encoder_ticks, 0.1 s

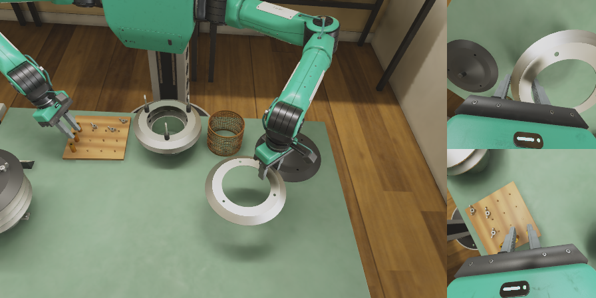R joints 112 45 -122 110 -69 50 -28, 562 -155 104, 5 38 -92, 99 -17 -1, 25. L joints 109 56 -110 78 -80 88 -114, 659 465 170, 1 1 -100, 71 -70 0, 47. Torso joints 557. Camera 1215 336 945, -62 -1 -79, -11 99 8
3325,2564,663,3297,1265,2620,1735,25,3287,2686,800,2936,1142,3050,747,47,557

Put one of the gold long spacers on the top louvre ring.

3300,2577,659,3271,1259,2617,1697,25,3321,2694,814,3024,1153,3078,692,37,557
